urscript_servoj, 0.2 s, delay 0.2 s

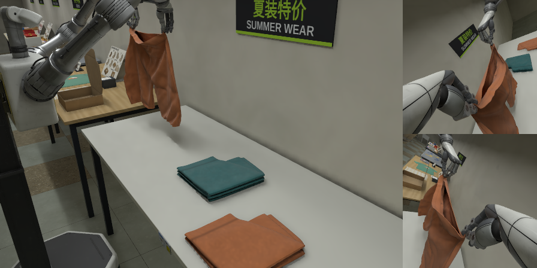R joints 127 67 -96 94 125 -52 3, 668 -138 1394, 9 10 -99, 66 74 14, 0, tips 21 60 129, 31 62 138, 5 46 130, -11 49 129. L joints 86 62 -32 93 99 -87 6, 666 214 1395, 9 -10 -99, -64 76 -14, 0, tips 17 -40 135, 26 -53 135, 9 -55 136, -11 -51 132. Torso joints 767. Base. Camera -158 -1598 1587, 52 75 -40, 81 -58 -4
servoj([2.2133, 1.1722, -1.6743, 1.6440, 2.1847, -0.9073, 0.0529]) # right
rq_move(255) # right
set_thumb([0.021, 0.060, 0.129]) # right
set_index([0.031, 0.062, 0.138]) # right
set_middle([0.005, 0.046, 0.130]) # right
set_ring([-0.011, 0.049, 0.129]) # right
servoj([1.4941, 1.0804, -0.5562, 1.6226, 1.7243, -1.5110, 0.0984]) # left
rq_move(255) # left
set_thumb([0.017, -0.040, 0.135]) # left
set_index([0.026, -0.053, 0.135]) # left
set_middle([0.009, -0.055, 0.136]) # left
set_ring([-0.011, -0.051, 0.132]) # left
set_torso([0.767])
set_base([0.000, 0.000, 0.0000])

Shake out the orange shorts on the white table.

servoj([2.2136, 1.1729, -1.6737, 1.6440, 2.1851, -0.9082, 0.0520]) # right
set_thumb([0.022, 0.079, 0.117]) # right
set_index([0.019, 0.031, 0.125]) # right
set_middle([0.005, 0.045, 0.130]) # right
servoj([1.4951, 1.0808, -0.5563, 1.6228, 1.7240, -1.5121, 0.0989]) # left
set_thumb([0.021, -0.080, 0.115]) # left
set_index([0.018, -0.032, 0.125]) # left
set_middle([0.006, -0.042, 0.129]) # left
set_ring([-0.011, -0.052, 0.132]) # left
